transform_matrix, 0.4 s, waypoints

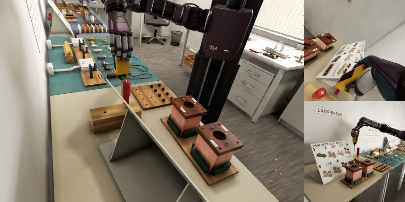R 588 -251 312, 2 -2 -100, 67 74 0, 36, tips 13 14 105, 18 63 105, 4 63 105, -10 63 102, -23 60 92. Base. Camera 1044 30 519, -77 -29 -57, -41 90 10
matrix: -0.743 0.668 0.023 0.588 0.668 0.744 -0.017 -0.251 -0.029 0.003 -1.000 0.312; gripper: 0.036; thumb: 0.013 0.014 0.105; index: 0.018 0.063 0.105; middle: 0.004 0.063 0.105; ring: -0.010 0.063 0.102; little: -0.023 0.060 0.092
base: 0.000 0.000 0.000

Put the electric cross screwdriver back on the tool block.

matrix: -0.758 0.652 0.021 0.602 0.652 0.758 -0.023 -0.309 -0.031 -0.003 -1.000 0.261; gripper: 0.021; thumb: 0.012 0.045 0.095; index: 0.018 0.049 0.102; middle: 0.005 0.054 0.103; ring: -0.010 0.057 0.101
